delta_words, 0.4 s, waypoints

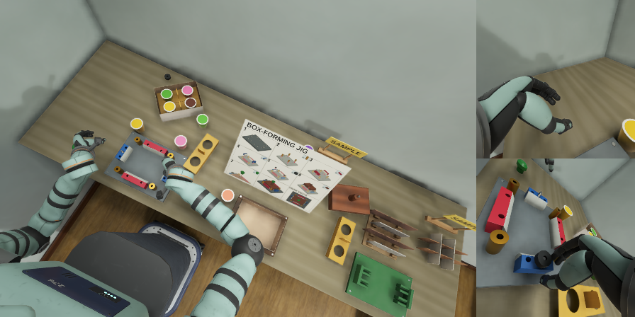R -158 900 229, 0 100 -1, -49 1 87, 32, tips 13 18 105, 18 62 105, 4 61 105. L -426 848 336, 27 78 57, 91 -1 -42, 39, tips 12 -13 104, 17 -65 105, 4 -65 105. Base. Camera 964, 10 95 30, 99 -11 0

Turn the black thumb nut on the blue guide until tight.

R left 35 up 1 near 15 ccw 8 close 1t500499500i500499500m500500500 L right 0 open 1t500501500i500501500m500500500
